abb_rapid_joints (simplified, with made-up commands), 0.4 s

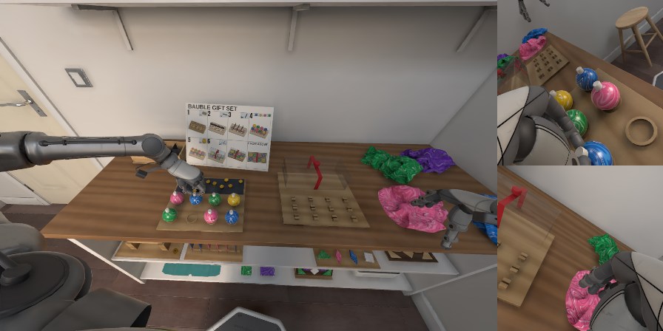R joints 52 108 -59 125 -106 45 -134, 477 -401 959, 0 0 -100, 100 0 0, 104, tips 9 -10 133, 25 112 135, 6 113 135, -11 113 131. L joints 52 89 -65 124 116 -47 -54, 475 321 859, 0 -1 -100, -7 100 -1, 1, tips 18 -38 123, 18 -64 124, 7 -47 80, -11 -44 71. Torso joints 667. Base. Head 14 42. Camera 134 20 1373, 72 18 -67, 24 -97 0
T_ROB_R: MoveAbsJ [51.6,107.7,-58.7,124.7,-105.9,45.1,-134.2], v10, fine, tool0;
T_ROB_R: g_MoveTo 103.7;
T_ROB_R: Set_thumb [8.8,-10.0,133.1];
T_ROB_R: Set_index [24.9,112.3,134.9];
T_ROB_R: Set_middle [6.5,112.7,135.3];
T_ROB_R: Set_ring [-11.4,113.1,131.3];
T_ROB_L: MoveAbsJ [51.8,89.0,-65.3,123.7,116.5,-46.7,-54.3], v10, fine, tool0;
T_ROB_L: g_MoveTo 1.2;
T_ROB_L: Set_thumb [17.5,-38.1,123.1];
T_ROB_L: Set_index [18.5,-64.1,124.4];
T_ROB_L: Set_middle [7.1,-46.8,79.7];
T_ROB_L: Set_ring [-10.8,-43.8,70.8];
Set_torso [667.4];
Set_base [0.0,0.0,0.0];
Set_head [14.0,42.0];

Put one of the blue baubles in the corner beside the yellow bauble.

T_ROB_R: MoveAbsJ [51.6,107.8,-58.7,124.8,-105.8,45.0,-134.2], v10, fine, tool0;
T_ROB_R: Set_thumb [8.8,-9.9,133.1];
T_ROB_R: Set_index [24.9,112.2,134.9];
T_ROB_L: MoveAbsJ [53.2,92.3,-64.1,125.8,116.2,-45.7,-48.2], v80, fine, tool0;
T_ROB_L: g_MoveTo 0.0;
T_ROB_L: Set_thumb [18.7,-46.6,119.6];
T_ROB_L: Set_index [20.4,-57.2,120.6];
T_ROB_L: Set_middle [7.1,-46.9,75.6];
T_ROB_L: Set_ring [-10.8,-43.8,67.8];
Set_base [0.0,-0.1,0.0];
